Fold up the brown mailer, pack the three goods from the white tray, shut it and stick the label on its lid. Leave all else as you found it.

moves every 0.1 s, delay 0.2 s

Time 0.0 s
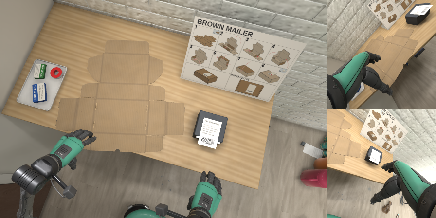C575 R527698235500600500550500587096t515488623i521606624m504606625r487607622l472604602e581667161 L430703265500600500449500414096t515512623i521394624m504394625r487393622l472396602e384715198

hold
R500496499e500495498 L500496499
R499487499e498482495 L499488499e504494502
R499478498501500500500e496471492 L499479498501500500500e507488503
R499475498e495468491 L499475498e506482502
R500478499e495470492 L500477499500500500500e504480500
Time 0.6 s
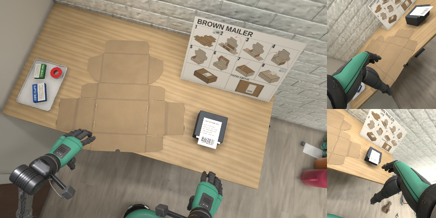C575 R527693235500600501550500587096t515488623i521606624m504606625r487607622l472604602e580660159 L430698265500600500449500414096t515512623i521394624m504394625r487393622l472396602e386712198

R501485501e496476494 L501485501e504484500
R501494502499500500500e498487497 Le504493500
R501501502 L501501502499500500500
hold
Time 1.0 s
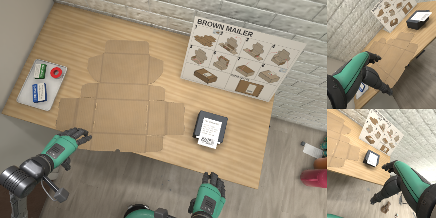C575 R527686235500600501550500587096t515488623i521606624m504606625r487607622l472604602e579650157 L430691265500600500449500414096t515512623i521394624m504394625r487393622l472396602e387705198

hold
R500498499
hold
B502504507
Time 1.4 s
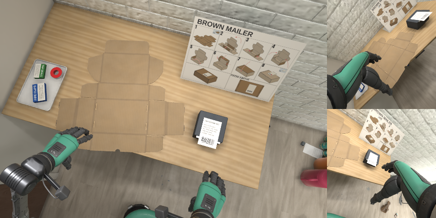C575 R527687235500600500550500587096t515488623i521606624m504606625r487607622l472604602e579650157 L430692266500600499449500414096t515512623i521394624m504394625r487393622l472396602e387706199

B506513520
B512523536
B516532550
B519539562
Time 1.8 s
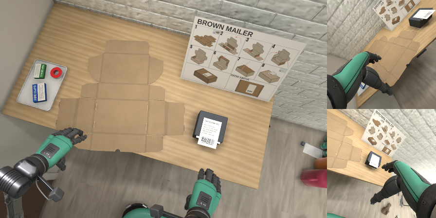C575 R519686241499600501545500589096t515488623i521606624m504606625r487607622l472604602e574650167 L420691266500600500454500411096t515512623i521394624m504394625r487393622l472396602e380706198

B520544568
B521545570
B520544568
B518539561
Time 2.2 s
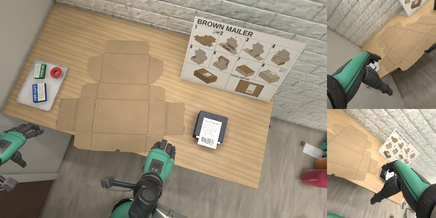C575 R483687263500600500527500596096t515488623i521606624m504606625r487607622l472604602e552650199 L381692269500600500472500404096t515512623i521394624m504394625r487393622l472396602e356706193

B515531549
B511522535
B506511519
hold
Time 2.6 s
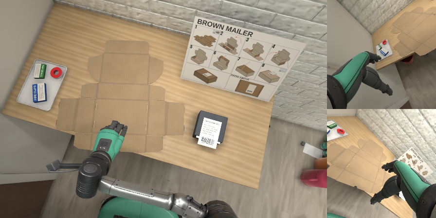C575 R452687273500600500513500599096t515488623i521606624m504606625r487607622l472604602e530650220 L351692264501600500486500401096t515512623i521394624m504394625r487393622l472396602e338706185

hold
hold
hold
hold
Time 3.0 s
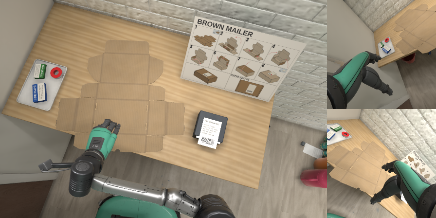C575 R452686273499600500512500599096t515488623i521606624m504606625r487607622l472604602e529650222 L350691263500600500487500401096t515512623i521394624m504394625r487393622l472396602e337706185

hold
hold
hold
hold
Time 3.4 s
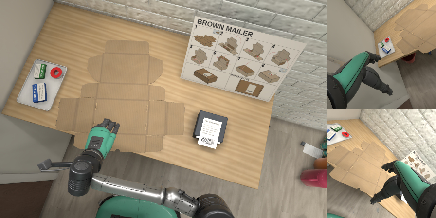C575 R451687274500600500512500599096t515488623i521606624m504606625r487607622l472604602e529650222 L350692263501600500487500401096t515512623i521394624m504394625r487393622l472396602e337706185

hold
hold
R498501499499500501500
R495503497497500504500
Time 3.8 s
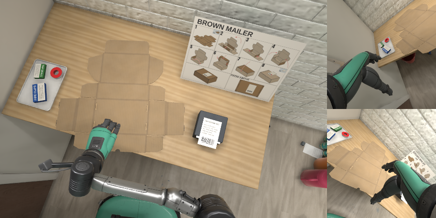C575 R451687273500600500512500599096t515488623i521606624m504606625r487607622l472604602e529650222 L350692263501600500487500401096t515512623i521394624m504394625r487393622l472396602e337706185

R490506495494501508500e500503501
R485509493492501513500e502505501
R479510490489502517500e503509502
R475510487485503520500e503513503
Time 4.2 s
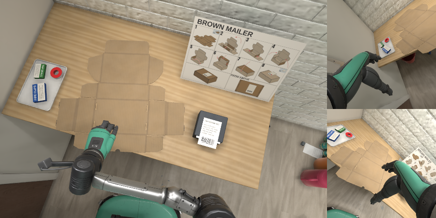C575 R446689271488599493512509599096t515488623i521606624m504606625r487607622l472604602e529652222 L350692263500600500487500401096t515512623i521394624m504394625r487393622l472396602e337705185

R471507484482505524500e503514503
R467505482479507528500e503515503
R464497482475510531500e503517503
R463490484471513534500e503519503
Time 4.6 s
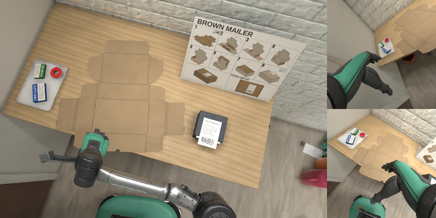C575 R433692264455585471511537592096t515488623i521606624m504606625r487607622l472604602e530657223 L350692263501600500487500401096t515512623i521394624m504394625r487393622l472396602e337705185

R463482487466515536500e505522502
R466472494462518538500e504523502
R472465503458520539500e505526501
R481459515453523539500e505527500
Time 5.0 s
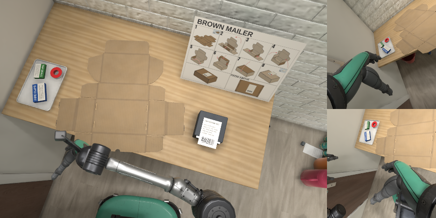C575 R416683258416533457497577563096t515488623i521606624m504606625r487607622l472604602e531666225 L350692263501600500487500401096t515512623i521394624m504394625r487393622l472396602e337706185

R491457529448525539500e505528499
R503460544444526540500e505529498
R516468558440527540500e505530496
R528481569437527539500e504531495
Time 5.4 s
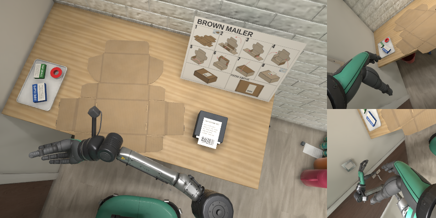C575 R411663271409459494458591505096t515488623i521606624m504606625r487607622l472604602e533677224 L350692263501600500487500401096t515512623i521394624m504394625r487393622l472396602e337706185

R538499574434525539500e503531494
R546519575432524540500e502531494
R550537571430524540500
R550556561429523541500
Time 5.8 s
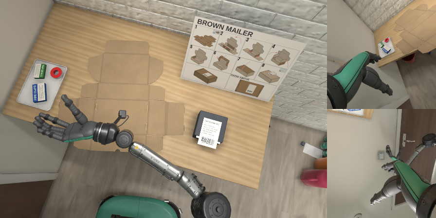C575 R428661304452449572412534466096t515488623i521606624m504606625r487607622l472604602e534689222 L350692263501600500487500401096t515512623i521394624m504394625r487393622l472396602e337706185

R550569550429523542500
R547575536431524541500
R545570522438525537500
R542559511447526530500
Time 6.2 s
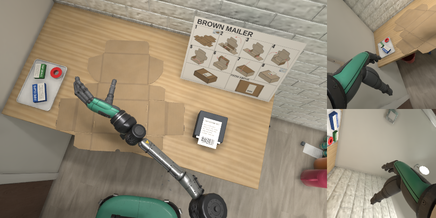C575 R450691327492527596411455505096t515488623i521606624m504606625r487607622l472604602e533699219 L350692263501600500487500401096t515512623i521394624m504394625r487393622l472396602e337706185

R543546505455526523500
R544533501463526517500
R546524498469525512500e496504499
R546517496473523508500e496502500
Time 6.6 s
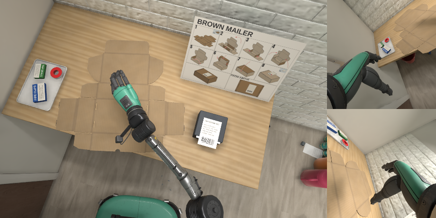C575 R469714328500581559444451567096t515488623i521606624m504606625r487607622l472604602e532704218 L350692263501600500487500401096t515512623i521394624m504394625r487393622l472396602e337706185

R543512493476521506500e497500501
R541509490479520504500e498499501
R538506489481518504500e499498501
R533504488483516503500e499498501
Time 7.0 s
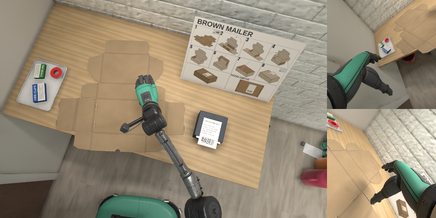C575 R487721323504596526474476593096t515488623i521606624m504606625r487607622l472604602e531705217 L350692263501600500487500401096t515512623i521394624m504394625r487393622l472396602e337706185

R528504487485514502500e499498502
R523502487487512501500e499498501
R519501489489510501500e499498501
R514501490491508502500e499499501
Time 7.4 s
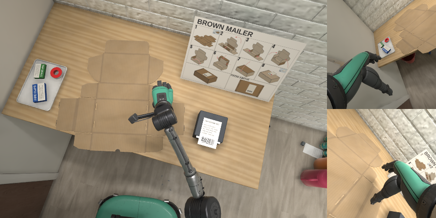C575 R499723317502600503495497600096t515488623i521606624m504606625r487607622l472604602e531704218 L350692263501600500487500401096t515512623i521394624m504394625r487393622l472396602e337706185

R510501492494506501500e499499501
R507500495496504500500
hold
hold
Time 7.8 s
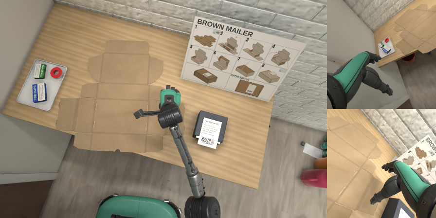C575 R503724313500600494504506600096t515488623i521606624m504606625r487607622l472604602e531704218 L350692263501600500487500401096t515512623i521394624m504394625r487393622l472396602e337705185

hold
hold
R500518507 L511510514e494490495
R500534514 L522521529499499500500e492485498
R501534513 L527527536498498500500e493483505
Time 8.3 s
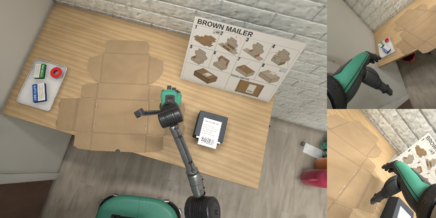C575 R503724313500600493504507600096t515488623i521606624m504606625r487607622l472604602e530704218 L350692264501600500487500401096t515512623i521394624m504394625r487393622l472396602e336704184

R501520509 L527527536499498500500e498487512
R500509503 L527527535500498500500e503493518
R500502500 L527526535500498500500e509501525
L527527535
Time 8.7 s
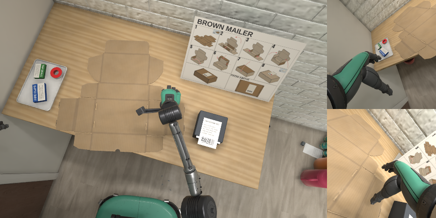C575 R503736318500600493504507600096t515488623i521606624m504606625r487607622l472604602e528705218 L361703278500600497489497401096t515512623i521394624m504394625r487393622l472396602e334698189

L528527536500498500500
L528527536
L528527536500498500500
L528527535
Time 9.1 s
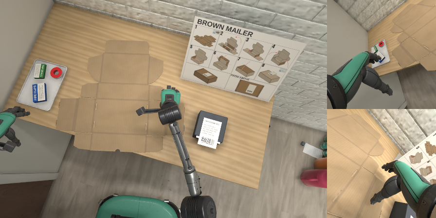C575 R503736318500600493504507600096t515488623i521606624m504606625r487607622l472604602e528706218 L373714293500600495492495400096t515512623i521394624m504394625r487393622l472396602e342702202

L528527535500499500500
L528527535500499500500
L528527535499498501500
L528527535
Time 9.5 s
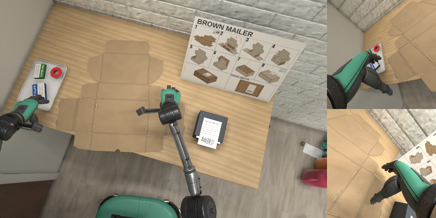C575 R503736318500600493504507600096t515488623i521606624m504606625r487607622l472604602e528706218 L384725308500600494494494400096t515512623i521394624m504394625r487393622l472396602e355707214

L526525533500498501500
L517516521
hold
L500500500501500500500
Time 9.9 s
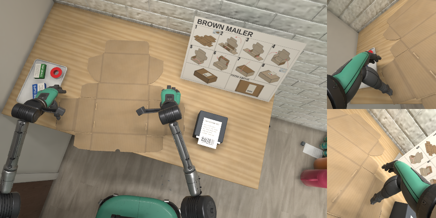C575 R503736318500600493504507600096t515488623i521606624m504606625r487607622l472604602e528706218 L395736322500600492496492400096t515512623i521394624m504394625r487393622l472396602e368708223

hold
hold
hold
R505513499500499501500 L506511499
